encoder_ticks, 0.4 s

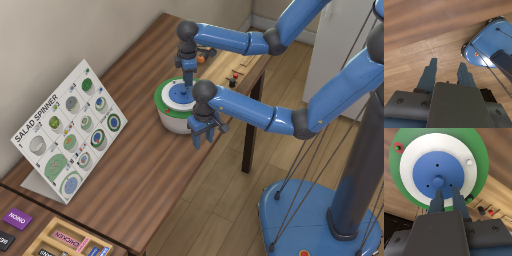R joints -4 25 86 0 -111 -3, 573 -179 176, 0 0 -100, 13 -99 0, 20. L joints -12 21 92 0 -113 -47, 541 118 176, 0 0 -100, -86 -51 0, 41. Torso joints 832. Base. Camera 651 1219 1458, -5 -67 -74, -100 6 0
2002,2327,3030,2051,785,2013,20,1911,2285,3097,2047,764,1509,41,832,0,0,2048

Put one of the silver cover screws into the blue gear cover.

2114,2189,3188,2048,765,1908,20,1911,2285,3097,2048,764,1508,41,832,0,0,2048
